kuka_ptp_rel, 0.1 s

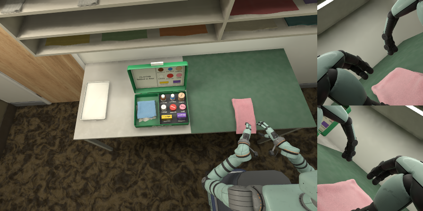R joints 18 20 -33 136 12 -71 55, 444 -39 99, 51 33 -79, 77 23 59, 57, tips 13 5 104, 18 74 105, 3 74 105. L joints 17 19 -33 137 11 -72 54, 443 43 99, 51 -32 -80, -78 22 -59, 57, tips 13 -5 104, 18 -74 105, 3 -74 105. Torso joints 184. Base. Camera 173 547 1209, 40 5 -92, -3 -100 -7

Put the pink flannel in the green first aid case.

R: PTP_REL {A1 -0.17, A2 0.03, A3 -0.04, A4 0.30, A5 -0.09, A6 -0.07, A7 0.00}
R: GRIP(57.3)
L: PTP_REL {A1 -0.11, A2 -0.09, A3 -0.14, A4 0.25, A5 -0.17, A6 -0.18, A7 -0.01}
L: GRIP(57.3)
